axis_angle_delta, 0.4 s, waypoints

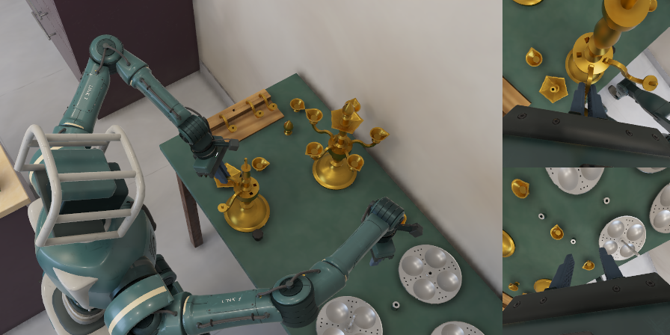R 598 -324 986, -1 -1 -100, -36 -93 1, 46. L 415 92 930, 22 -31 -93, -81 -59 1, 7. Base. Camera 20 -672 2403, 28 44 -86, 84 -54 0

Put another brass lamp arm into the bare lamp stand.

right position: 0.0 0.0 0.0; rotation: 0.55 0.81 -0.23 0.2
left position: 0.0 0.0 -0.3; rotation: 0.06 -0.92 -0.38 0.1; gripper: 2.0
base: -0.1 0.0 0.0
